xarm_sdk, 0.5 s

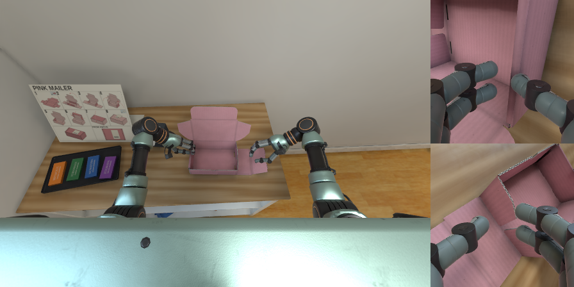R 432 -177 118, -21 76 -62, 53 62 58, 24, tips 0 -21 146, 12 20 147, -12 20 147. L 470 117 95, 0 -60 -80, 0 80 -60, 12, tips 0 17 143, 12 -12 145, -12 -12 145. Base. Head 0 60. Camera 120 0 770, 50 0 -86, 0 -100 0
right.set_servo_cartesian([431.9, -177.2, 118.3, 136.9, -32.3, 165.7])
right.set_gripper_position(162)
right.move_thumb(0.0, -21.0, 145.9)
right.move_index(11.5, 20.0, 147.0)
right.move_middle(-11.5, 20.1, 147.0)
left.set_servo_cartesian([470.3, 117.2, 95.2, -143.1, 0.2, 180.0])
left.set_gripper_position(80)
left.move_thumb(0.0, 16.9, 143.3)
left.move_index(11.5, -12.1, 144.9)
left.move_middle(-11.5, -12.1, 144.6)
base.move(0.0, 0.0, 0.0)
head.move(0.0, 59.7)

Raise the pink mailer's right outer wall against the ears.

right.set_servo_cartesian([466.6, -268.3, 71.2, 136.6, -3.9, 178.7])
right.move_thumb(0.0, -20.8, 146.1)
right.move_index(11.5, 20.5, 147.0)
right.move_middle(-11.5, 19.8, 147.0)
left.set_servo_cartesian([470.8, 116.6, 86.5, -143.1, 0.2, 180.0])
left.set_gripper_position(6)
left.move_thumb(0.0, 12.5, 146.1)
left.move_index(11.5, -7.9, 146.7)
left.move_middle(-11.5, -7.7, 146.6)
base.move(0.0, 0.1, 0.0)
